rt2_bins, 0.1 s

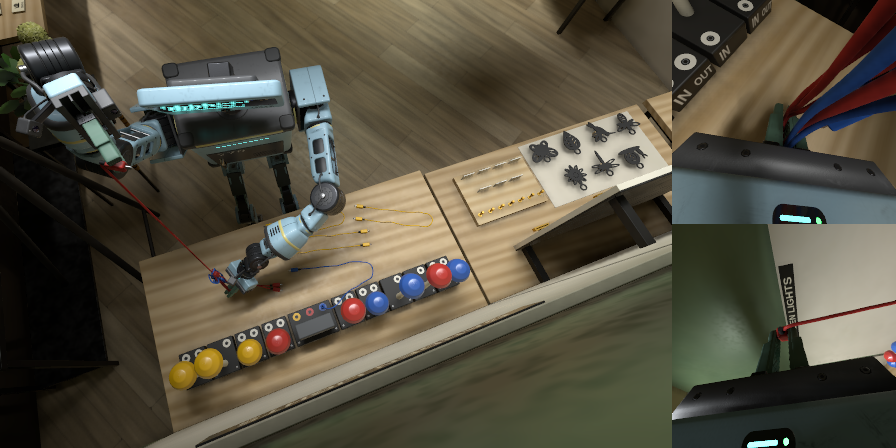R 497 -146 1707, 92 38 -6, -3 -7 -100, 13. L 543 -171 856, 32 -65 -69, -90 -43 -1, 5. Base. Camera 848 85 2208, -33 13 -94, 24 97 5

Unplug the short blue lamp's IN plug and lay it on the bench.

0 128 128 128 128 128 128 255 128 128 128 128 128 128 255 128 128 128
